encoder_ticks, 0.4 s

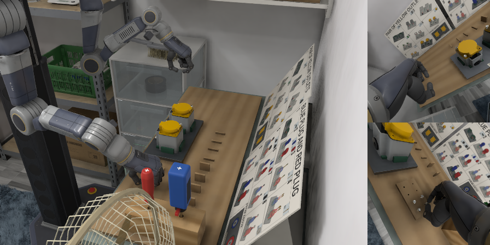R joints 10 6 5 90 27 -69 -49, 470 -219 31, 1 0 -100, 87 50 0, 0, tips 18 34 107, 19 53 108, 6 43 71, -10 40 63, -21 39 57. L joints 36 -1 -18 124 10 -87 -15, 400 260 163, 0 0 -100, -100 0 0, 6, tips 18 -32 107, 18 -62 108, 6 -44 74, -10 -40 66, -22 -39 59. Torso joints 665. Base. Camera 817 -887 743, -28 78 -55, 95 33 -1
2160,2112,2110,3069,2353,1258,1488,0,18,34,107,19,53,108,6,43,71,-10,40,63,-21,39,57,2454,2033,1846,3459,2166,1055,1877,6,18,-32,107,18,-62,108,6,-44,74,-10,-40,66,-22,-39,59,665,0,0,2048

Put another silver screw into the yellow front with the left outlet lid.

2162,2149,2110,3169,2333,1135,1549,0,18,36,106,19,52,108,6,43,71,-10,41,63,-21,39,57,2454,2033,1846,3459,2166,1055,1877,6,18,-32,107,18,-62,108,6,-44,74,-10,-40,66,-22,-39,59,665,0,0,2048
